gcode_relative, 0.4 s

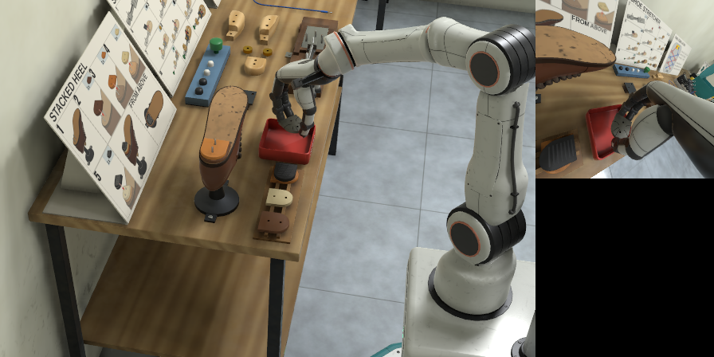R 479 -362 80, 0 1 -100, 69 -72 -1, 51, tips 22 28 177, 34 100 179, 8 101 178, -15 61 79, -31 60 72. Camera 302 1293 1329, 11 -75 -65, -99 -16 2

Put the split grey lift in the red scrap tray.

G91 G1 X6.6 Y10.5 Z-36.6 A-0.2 B-0.2 C-0.5 S36.4
